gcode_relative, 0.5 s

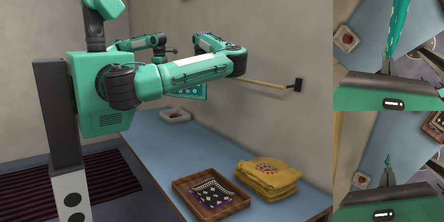R 599 67 427, 8 7 -99, -76 -65 -11, 2. L 446 248 428, 8 7 -99, -76 -64 -11, 2. Base. Camera -109 -902 637, 43 85 -31, 89 -46 -3

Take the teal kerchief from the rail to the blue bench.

T1 G91 G1 X-0.9 Y12.5 Z-70.2 A-1.2 B1.9 C16.5 S0.0
T2 G91 G1 X-47.8 Y-40.8 Z-68.9 A-1.2 B1.6 C16.4 S3.3
